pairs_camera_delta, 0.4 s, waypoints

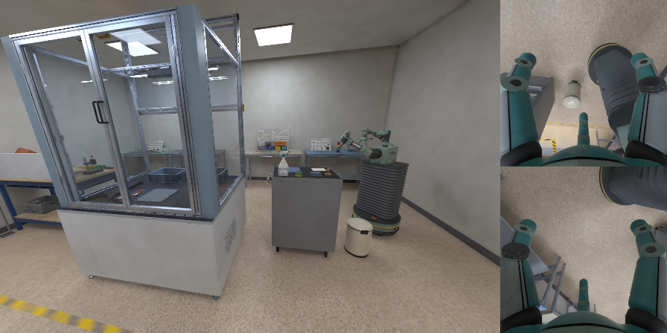R 1781 -321 2624, 3 97 25, -89 14 -44, 142, tips 0 -82 147, 71 41 147, -71 41 147. L 1437 -253 2517, 3 97 26, 89 -15 44, 142, tips 0 82 147, 71 -41 147, -71 -41 147. Base. Camera 710, -3 -97 -26

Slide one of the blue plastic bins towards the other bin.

R: position x=-1 y=+0 z=+0 rotation rx=+0.1 ry=+0.0 rz=-0.1 | L: position x=-1 y=+0 z=+0 rotation rx=+0.0 ry=+0.0 rz=-0.1 | base forward=+103 left=-3 turn_left=+6.5
